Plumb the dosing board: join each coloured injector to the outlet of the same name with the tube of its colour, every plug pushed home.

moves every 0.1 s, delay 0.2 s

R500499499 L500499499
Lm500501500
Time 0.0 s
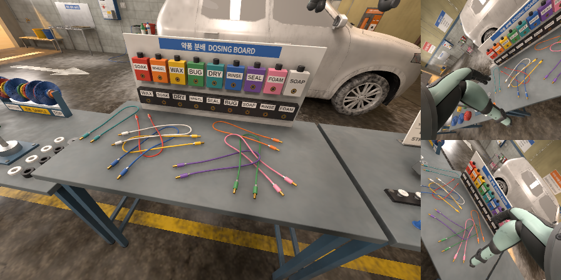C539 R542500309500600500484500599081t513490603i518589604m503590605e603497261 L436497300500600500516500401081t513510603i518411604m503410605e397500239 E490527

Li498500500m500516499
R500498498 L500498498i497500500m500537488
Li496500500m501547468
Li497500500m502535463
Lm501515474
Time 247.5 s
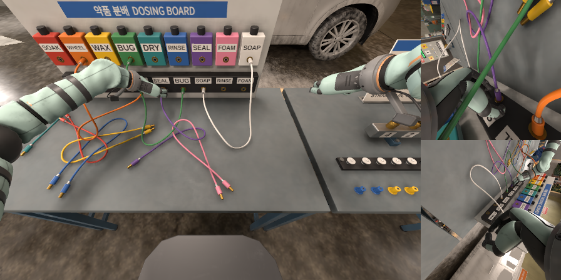C554 R578566332542560569409527531000t515532590i515548592m506537562e630522243 L451602380503559581407472524027t513491603i514445593m503458596e396562286 E500545

L504472480499476499500t500495493
L502473480500475500500t500495495
L501475480500474499500t500495497
L501477478500475499500t500495499
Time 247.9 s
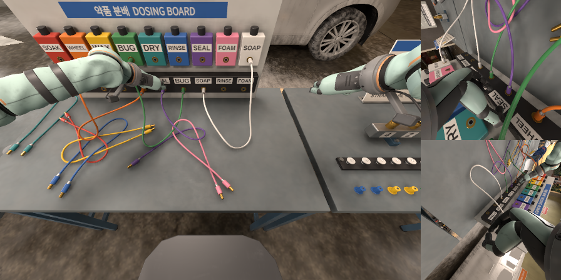C554 R578566332542559569409527531000t515532590i515548592m506537562e630522243 L451589372474559576404472490025t513493593i515447592m506464563e392549284 E500545

L501481475500475499500t501495500
L501487472500475499500t501495500
L500492470499475500500t501496500
L499498470499474500500t501495500
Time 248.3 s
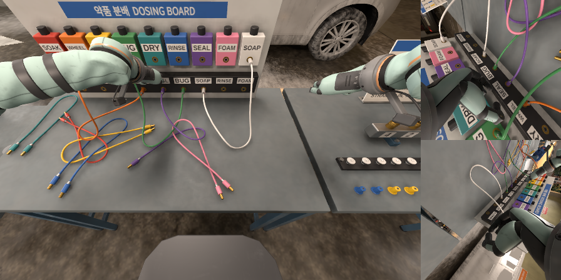C554 R578566332542560569409528531000t515532590i515548592m506537562e630522243 L451580362448559562415473455019t513487591i515447592m506464563e393543284 E500545

L498503470500474500500t500495500
L498507470499475500500t500495500
L497509470499475500500t500495500
L497510471499474500500t501495500
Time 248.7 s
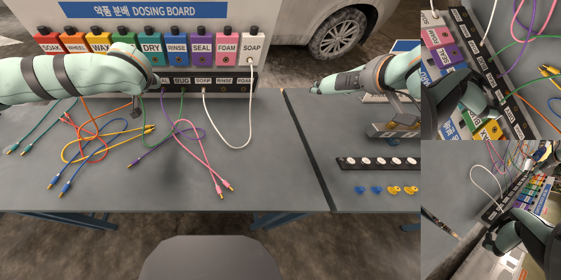C554 R578566332542560569409528531000t515532590i515548592m506537562e630522243 L450579348429559539438474426013t514481591i515447592m506464563e398539288 E500545

L497511471499474499500t501495500
L497513472499475499500
L496515473499475500500t500497500
L495518475498474500500t500497500
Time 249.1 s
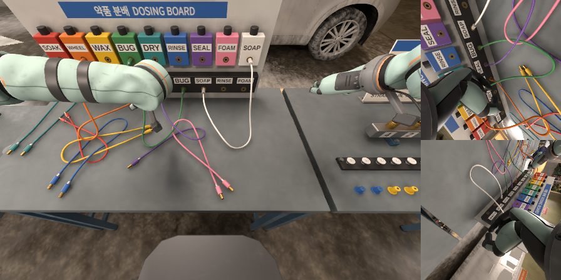C554 R578566332542560569409528531000t515532590i515548592m506537562e630522243 L448583335420559510469474408007t515475591i515447592m506464563e405534292 E500545

L494520477499474500500
L494523480500474500500t500497500
L494525484500474499500t500501499
L494527488500475499500t500495497i501507497m500500498
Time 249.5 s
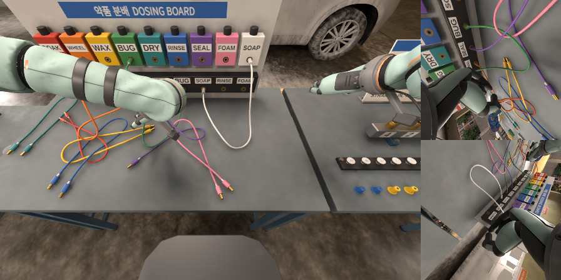C554 R578566332542560569409527531000t515532590i515548592m506537562e629522243 L446591324422559480505474404004t515472591i515447592m506464563e415527295 E500545

L494528491499476499500t500499500i501503500m500500499
L494527493500479499500t500498499i500503499
L494524495500483500500t501489494i502510495m500500499e505519506
L495521496500490500500t500500499i500502499m500500501
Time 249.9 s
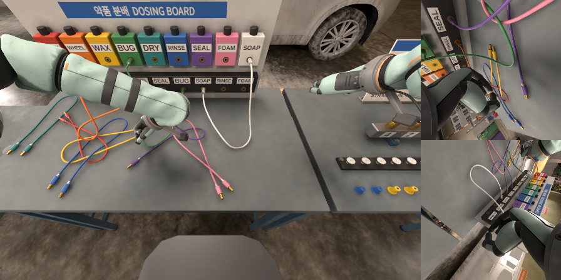C554 R578566332542560569409527531000t515532590i515548592m506537562e629522243 L444604318435559452541473413000t515469590i515451590m506464562e423529298 E500545

L496516497t501492496i501508496m500500499
L498508498t499504503i499498503m500500501
L499502498500500499500
hold
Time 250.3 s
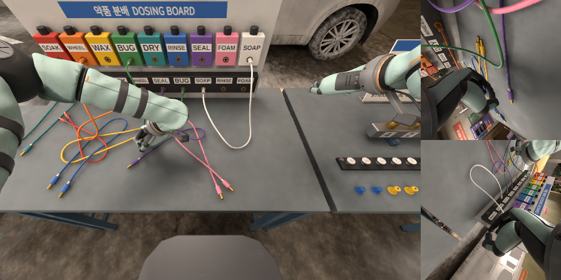C554 R578566332542560569409527531000t515532590i515548592m506537562e630522243 L442613316444559442555474421000t515465588i516455589m506464562e424535300 E500545

Lt500502501
Lt500511509i500499500m499505503
Lt499515511m499501507
Lt499513509m499496511
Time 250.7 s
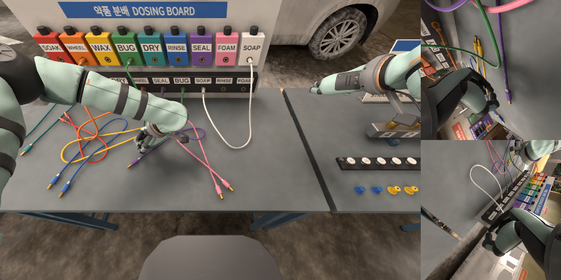C554 R578566332542560569409527531000t515532590i515548592m506537562e630522243 L442614316445559441555473421000t514469591i515453592m506464562e424536300 E500545

Lt499509505m499495512
Lt499506503m500497510
Lt500505503m500499508
Lt500503502m500499507
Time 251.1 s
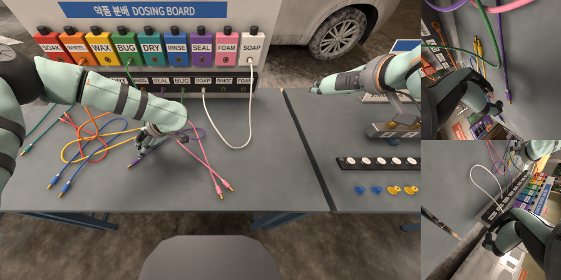C554 R578566332542560569409527531000t515532590i515548592m506537562e630522243 L442614316445559441555473421014t513484602i516452592m504463573e424536300 E500545

Lt500502501m500499507
Lm500498507
Lm500498507
Lm500498507
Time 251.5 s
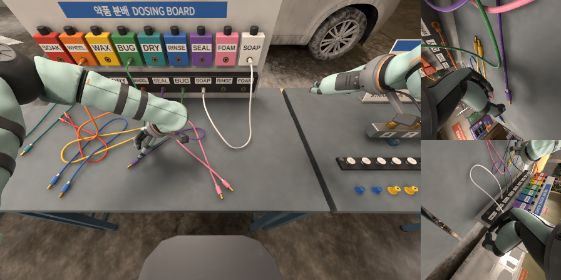C554 R578566332542560569409527531000t515532590i515548592m506537562e630522243 L442614316445559441555473421019t513489604i516452592m504462582e424536300 E500545

Lm500498506
Lm500497506
L499499499m500497506
L498501498m499496506
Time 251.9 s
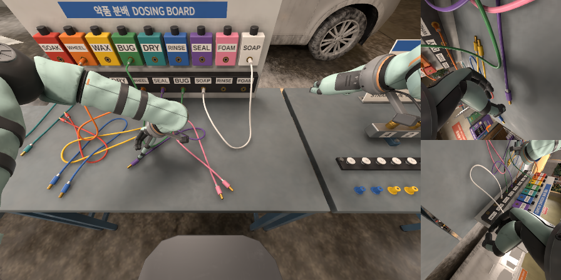C554 R578566332542560569409527531000t515532590i515548592m506537562e630522243 L442614316445559441555473421020t513489605i516452592m504460592e424536300 E500545

L497504497501499500500m499496506
L496507496m500495506
L495509495500498500500m500495505
L494510494m500497503
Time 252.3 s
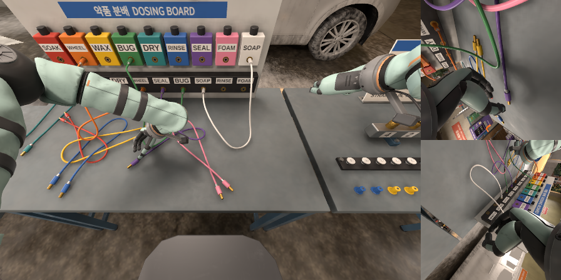C554 R578566332542560569409527531000t515532590i515548592m506537562e630522243 L442615315445559442555473421023t513489605i516452592m504456599e423536300 E500545

L495510495500499500500
L496509496
L497508496
L497505497
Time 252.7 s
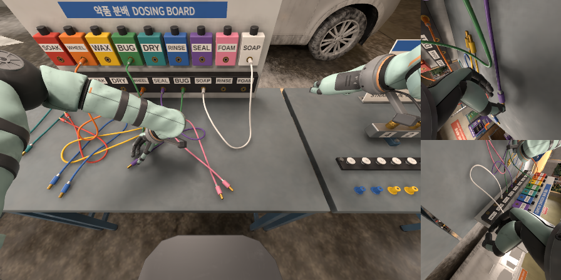C554 R578566332542560569409527531000t515532590i515548592m506537562e630522243 L440620313446559440557474422025t513489605i516452592m503451605e423540300 E500545

L498503498
L499501498
hold
hold
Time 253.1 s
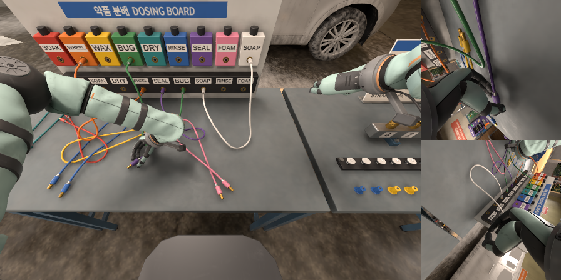C554 R578566332542560569409527531000t515532590i515548592m506537562e630522243 L439623313446559440557474422025t513489605i516452592m503451605e422542301 E500545

hold
hold
Lt500490500
Lt500477500
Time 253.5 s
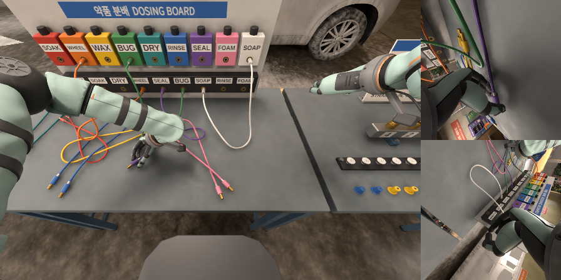C554 R578566332542560569409527531000t515532590i515548592m506537562e630522243 L439623312446559440557474422025t513489605i516452592m503451605e422542301 E500545

Lt502470495
Lt503471492
Lt505467485
Lt506464478m501503499
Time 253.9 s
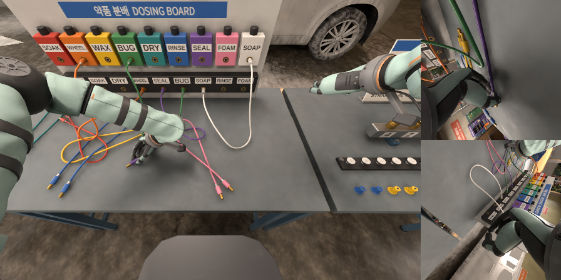C554 R578566332542560569409527531000t515532590i515548592m506537562e630522243 L439623312446559440557474422008t513471605i515451592m503450606e422542301 E500545

Lt506464475m501506498
Lt505467476i500506498m501510496
Lt503471479i501509497m501514495
Lt502473481i502511496m501515494
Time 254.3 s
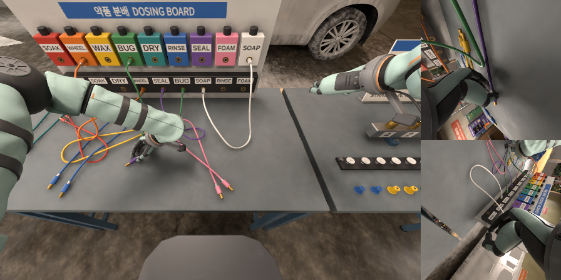C554 R578566332542560569409527531000t515532590i515548592m506537562e629522244 L439623313446559440557474422005t515462602i514444594m503444607e422542301 E500545

hold
hold
L501489500500503500500e498497499
L505477501500507500500
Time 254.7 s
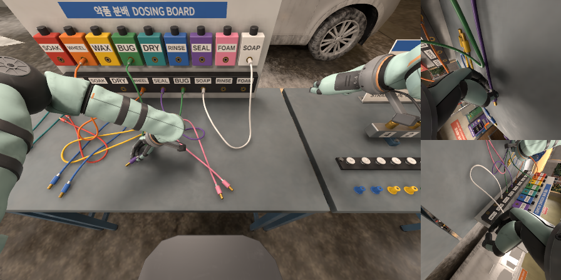C554 R578566332542560569409527531000t515532590i515548592m506537562e629522244 L439623313446559440557474422005t515461601i514444594m502445607e422542301 E500545

L515468500500515500500
L527466498499522500500
L539478494499525501500
L545490491499526503500e535499507
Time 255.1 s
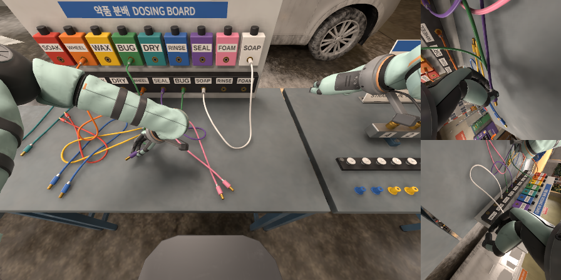C554 R578566332542560569409528531000t515532590i515548592m506537562e630522243 L443615313439560447547474416005t516461601i515444594m503445607e423536300 E500545

L538484498498526504500
L526471507498526504500
L514461512499526503500
L507456515500526503500e480488494
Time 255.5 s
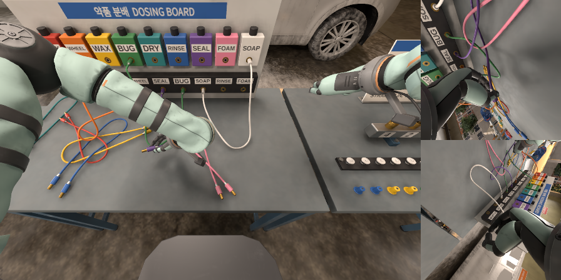C554 R578566332542560569409527531000t515532590i515548592m506537562e629522243 L459607313421556474512473405004t517461601i515444594m503446607e435532302 E500545

L508455514500526504500e477495495
Re499499502 L513456512501526504500
L519456510501526503500
L522457508501526502500
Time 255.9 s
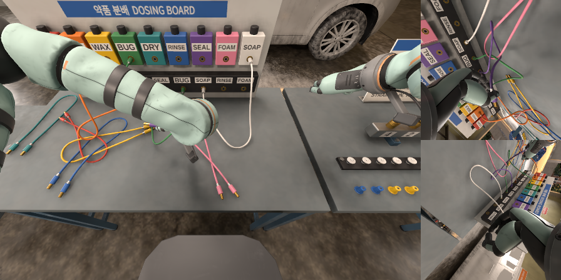C554 R578566332542560569409528531000t515532590i515548592m506537562e630522243 L466586321415551512470471409004t517461601i515444594m503446607e430525299 E500545

L523460507501526502500
L523459507501526502500e489519502
L524459507501526502500
L523460508502526502500
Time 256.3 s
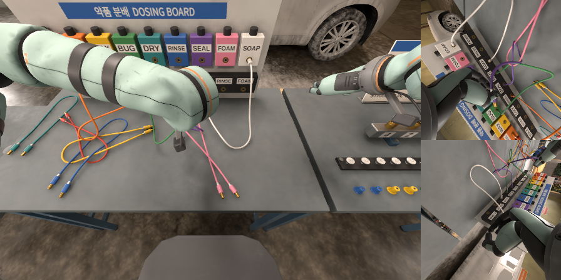C554 R578566332542560569409527531000t515532590i515548592m506537562e629522243 L476568326425548545438471427004t517461601i515444594m503446607e423527298 E500545

L524461510502527501500
L524466514501527500500
L519483524498526499500
L513501533496526498500
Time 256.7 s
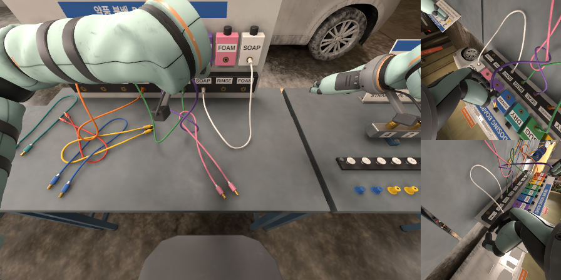C554 R578566332542560569409527531000t515532590i515548592m506537562e629522243 L488550331448545572415470457004t517461601i515444594m503446607e421535299 E500545

L504518536494526498500
L497530534493525497500
L495534532493524497500e492545492
L495534532493521499500
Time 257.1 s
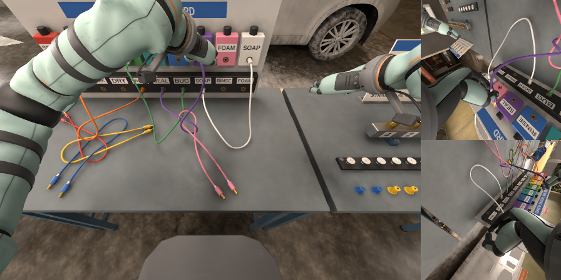C554 R578566332542560569409527531000t515532590i515548592m506537562e629522243 L494553346479552583405470495004t517461601i515444594m503446607e419552300 E500545

L496533534495512500500
L498530535498504500500
L499523533
L499515529
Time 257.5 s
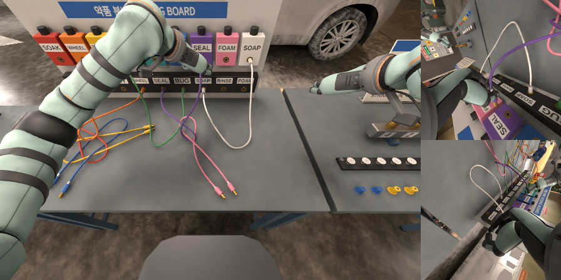C554 R578566332542559569409528531000t515532590i515548592m506537562e630522243 L493568361500560580406473521004t517461601i514444594m503446607e418566297 E500545

L500507522
L500502515
L499499507
hold
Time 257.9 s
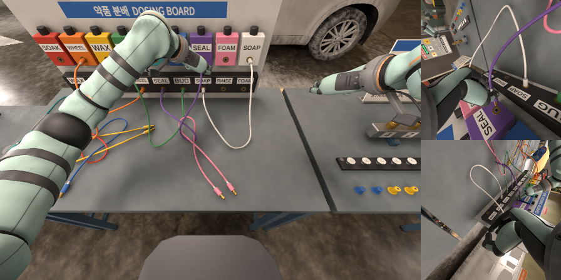C554 R578566332542560569409527531000t515532590i515548592m506537562e629522243 L493575373501560580406473521004t517461601i514444594m503446607e424569298 E500545

hold
hold
hold
hold
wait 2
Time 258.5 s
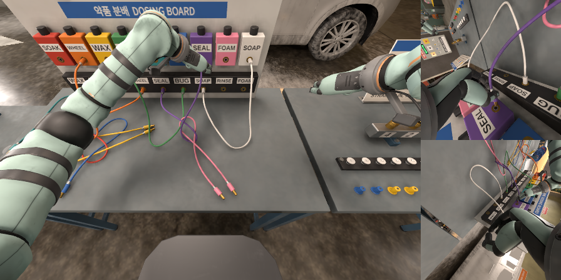C554 R578566332542560569409527531000t515532590i515548592m506537562e629522243 L493575375500560580406473521004t517461601i514444594m503446607e425569299 E500545

hold
L499497502499504499500
L499495506498507499500
L499496506499505499500
L499497505500502500500
L499498503
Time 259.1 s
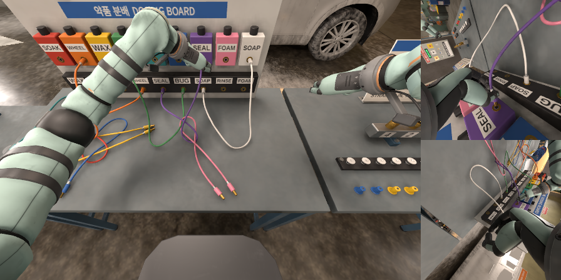C554 R578566332542560569409527531000t515532590i515548592m506537562e630522243 L493574377506561579407474527004t517461601i514444594m503446607e426568300 E500545

L499498502
L499498503
L499498503
hold
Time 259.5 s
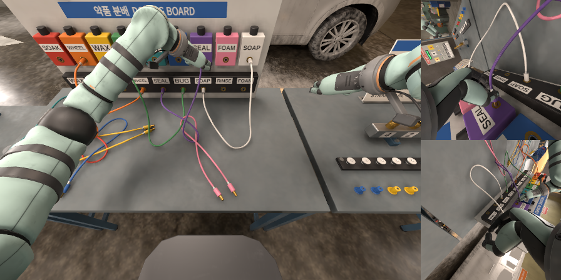C554 R578566332542560569409527531000t515532590i515548592m506537562e629522243 L493574378506561579408474528004t517461601i515444594m503446607e427567300 E500545

hold
L499499503
L499499505
L498499506
